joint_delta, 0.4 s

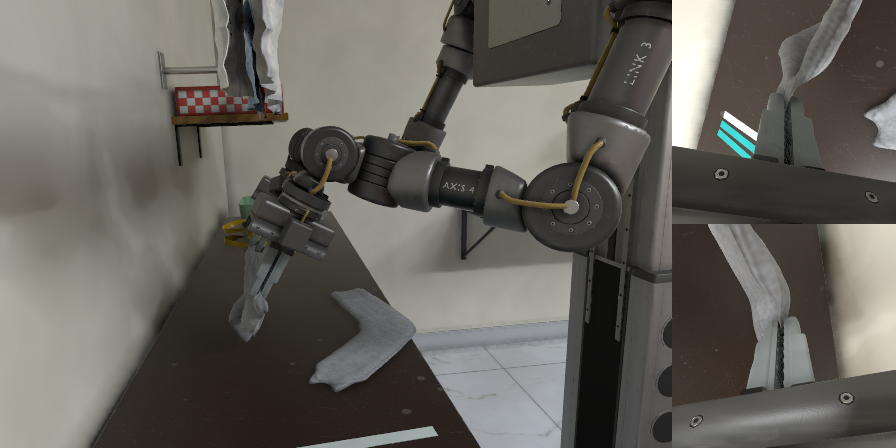R joints 19 13 -36 98 -2 -78 -47, 581 -152 946, 57 -2 -82, 82 -6 57, 3. L joints 18 2 -34 94 32 -81 -79, 577 120 947, 50 -1 -87, -86 -15 -49, 3. Torso joints 925. Base. Camera 562 751 1162, -15 -97 -20, -99 16 -4

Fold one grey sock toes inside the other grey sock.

R500502497498500503503501 L497500502498494505503501 T503 B500500500
